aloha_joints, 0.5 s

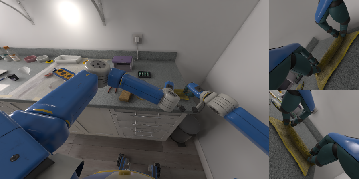R joints 18 63 -23 124 27 -45 33, 590 -226 33, 49 5 -87, 79 39 47, 0, tips 15 36 125, 22 51 126, 6 51 126. L joints 84 24 -88 106 17 -89 95, 575 -97 35, 49 7 -87, -86 19 -47, 0, tips 15 -38 125, 21 -52 126, 6 -52 126. Torso joints 568. Base. Head 12 45. Camera 133 15 461, 69 15 -71, 21 -98 0
[1.467, 0.418, -1.528, 1.853, 0.288, -1.561, 1.657, 0.00, 0.015, -0.038, 0.125, 0.021, -0.052, 0.126, 0.006, -0.052, 0.126, 0.313, 1.091, -0.403, 2.158, 0.479, -0.782, 0.571, 0.00, 0.015, 0.036, 0.125, 0.022, 0.051, 0.126, 0.006, 0.051, 0.126, 0.568, 0.000, 0.000, 0.000, 0.209, 0.787]

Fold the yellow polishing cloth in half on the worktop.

[1.474, 0.423, -1.517, 1.854, 0.299, -1.560, 1.647, 0.40, 0.015, -0.017, 0.125, 0.021, -0.077, 0.125, 0.004, -0.074, 0.125, 0.326, 1.098, -0.400, 2.159, 0.495, -0.790, 0.569, 0.41, 0.015, 0.017, 0.124, 0.021, 0.076, 0.125, 0.004, 0.076, 0.125, 0.568, 0.000, 0.000, 0.000, 0.209, 0.787]
